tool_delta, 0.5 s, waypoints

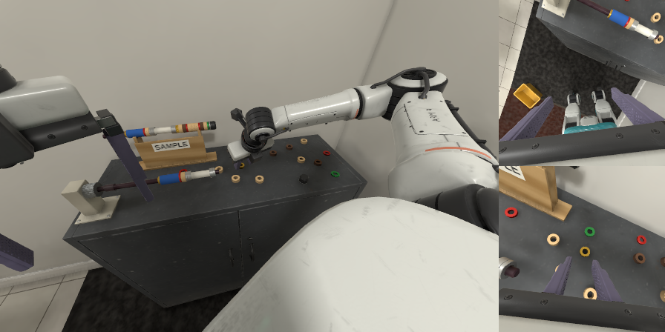R -22 400 484, -18 85 49, 88 -9 47, 44. L -214 206 129, 0 100 0, 72 0 70, 128. Head -44 40. Camera 455, 0 65 76, 100 0 0

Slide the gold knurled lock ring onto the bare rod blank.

R533510536504508511500 L501500500500500500500 E500500
